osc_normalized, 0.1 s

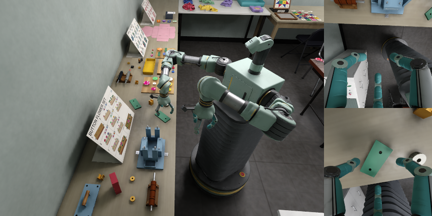R 444 -301 62, 0 0 -100, -97 -26 0, 94, tips 0 -55 146, 48 27 146, -48 27 147. L 480 128 358, 0 0 -100, 0 -100 0, 63, tips 0 40 146, 34 -20 147, -34 -20 147. Base. Camera 922 558 1056, -34 -63 -70, -88 47 0

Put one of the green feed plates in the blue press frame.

[0.001, -0.003, -0.033, 0.000, 0.000, 0.000, -0.32, 0.000, 0.000, 0.000, 0.000, 0.000, 0.000, 0.000, 0.000, 0.000, 0.000, 0.000, 0.000, 0.000, 0.000, 0.000, 0.10, 0.000, 0.000, 0.000, 0.000, 0.000, 0.000, 0.000, 0.000, 0.000, 0.000, 0.000, 0.000]
